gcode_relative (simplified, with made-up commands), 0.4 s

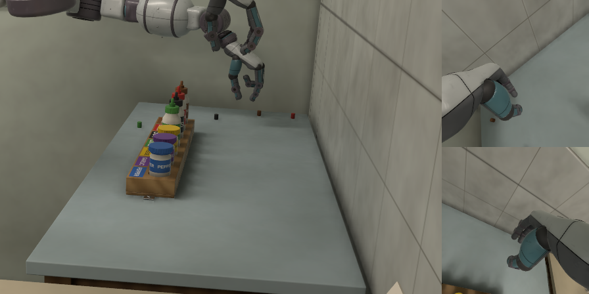R 778 68 337, 0 0 -100, 100 3 0, 46, tips 21 24 153, 34 91 154, 9 91 154. L 741 623 103, 1 -1 -100, -100 1 -1, 12, tips 21 -36 153, 23 -80 155, 9 -55 93. Base. Camera 1040 -1432 554, -17 94 -29, 98 20 7

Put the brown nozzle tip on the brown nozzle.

T1 G91 G1 X0.0 Y0.0 Z0.0 A0.0 B0.0 C0.0 S46.2
T2 G91 G1 X15.5 Y88.0 Z-21.3 A0.2 B0.0 C3.7 S11.2
